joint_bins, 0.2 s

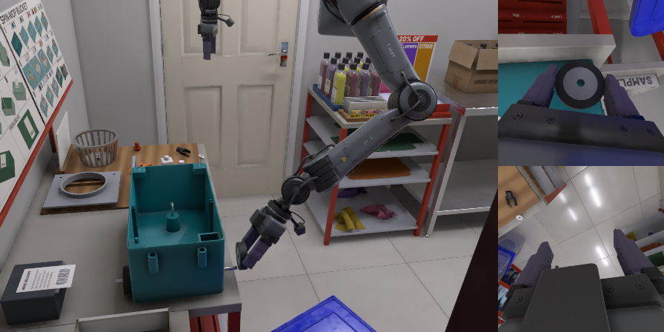R joints 102 49 -118 95 -70 6 136, 501 -329 344, 0 0 -100, 0 -100 0, 94. L joints -42 17 24 93 -5 -22 18, 220 577 74, 52 40 -76, -32 91 26, 69. Torso joints 707. Base. Camera 133 1425 795, 9 -87 -48, -99 -13 4

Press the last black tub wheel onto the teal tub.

128 128 128 128 128 128 128 255 137 127 122 110 133 139 123 154 128 128 128 128
